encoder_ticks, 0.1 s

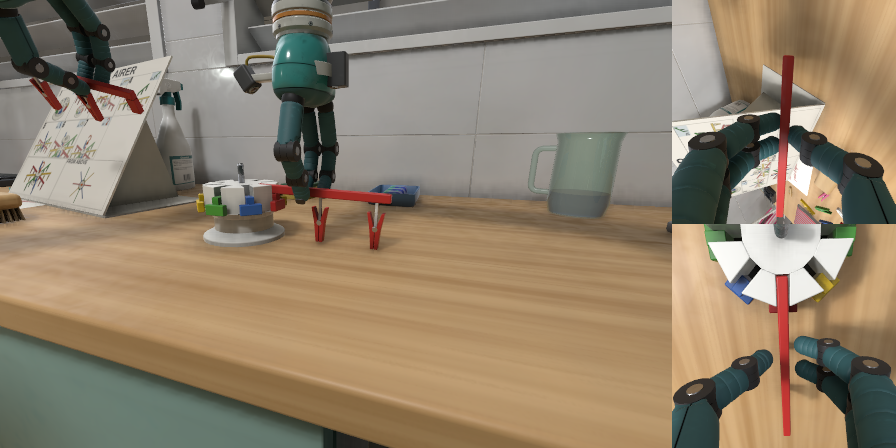R joints 114 29 -69 71 91 -97 85, 541 31 957, 2 -1 -100, 95 -31 2, 18, tips 0 -18 146, 12 17 147, -12 17 147. L joints 101 87 -57 115 69 -78 41, 593 302 1079, 68 8 -72, -71 28 -64, 3, tips 0 11 145, 12 -10 146, -12 -10 146. Torso joints 419. Base. Head 0 14. Camera 194 0 1001, 97 0 -25, 0 -100 0
3345,2373,1264,2859,3084,945,3018,18,0,-18,146,12,17,147,-12,17,147,3193,3040,1396,3358,2830,1163,2517,3,0,11,145,12,-10,146,-12,-10,146,419,0,0,2048,2048,2211

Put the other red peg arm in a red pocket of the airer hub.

3347,2374,1265,2858,3085,943,3018,18,0,-18,145,12,17,147,-12,17,147,3192,3040,1396,3359,2830,1163,2517,0,0,1,141,12,-1,143,-12,-1,143,419,0,0,2048,2048,2211
